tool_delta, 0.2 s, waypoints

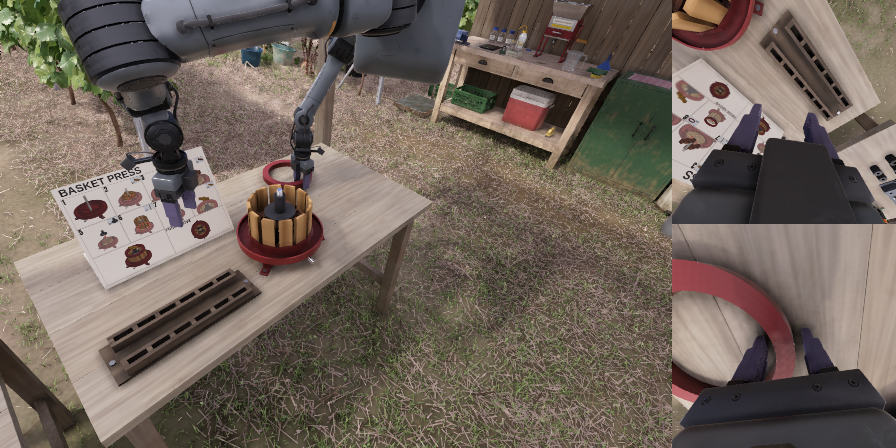R -78 816 1250, 0 100 0, 70 1 -71, 49. L -323 537 658, 0 100 0, -12 0 -99, 62. Base. Camera 1610, 5 63 77, 100 -8 0

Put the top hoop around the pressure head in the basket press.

R500500500500500500460 L500500500 B500500500
